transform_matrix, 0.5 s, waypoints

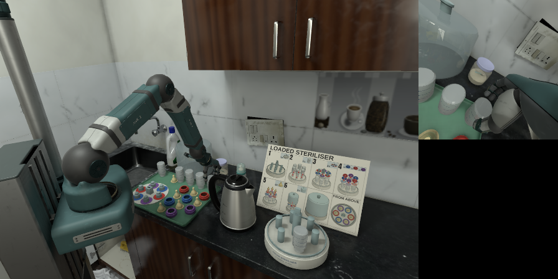R 548 355 97, -6 13 -99, 92 40 0, 55, tips 15 12 125, 24 82 125, 7 82 126. Base. Camera 164 -662 752, 33 86 -38, 92 -38 -7
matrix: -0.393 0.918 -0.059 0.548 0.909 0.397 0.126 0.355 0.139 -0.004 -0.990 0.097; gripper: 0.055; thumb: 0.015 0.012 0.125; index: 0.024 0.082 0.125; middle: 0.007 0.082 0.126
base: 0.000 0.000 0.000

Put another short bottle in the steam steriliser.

matrix: -0.392 0.918 -0.058 0.548 0.909 0.397 0.126 0.356 0.139 -0.003 -0.990 0.083; gripper: 0.037; thumb: 0.015 0.021 0.125; index: 0.024 0.072 0.125; middle: 0.007 0.071 0.126
